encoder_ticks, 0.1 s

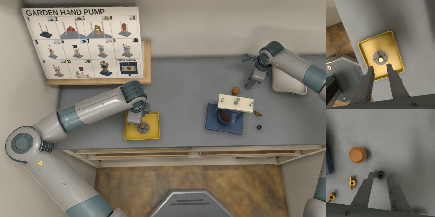R joints 95 31 -112 70 -79 73 -30, 735 -265 837, 0 0 -100, 92 -40 -1, 34. L joints 97 51 -95 118 94 -88 -33, 530 253 936, 0 0 -100, 98 -18 0, 32. Torso joints 653. Base. Camera 208 165 1916, 35 -1 -94, -2 -100 0
3128,2402,776,2849,1148,2883,1712,34,3156,2627,968,3394,3121,1044,1670,32,653,0,0,2048

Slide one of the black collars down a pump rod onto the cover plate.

3110,2399,773,2843,1140,2867,1712,34,3156,2627,968,3394,3121,1044,1670,32,653,0,0,2048
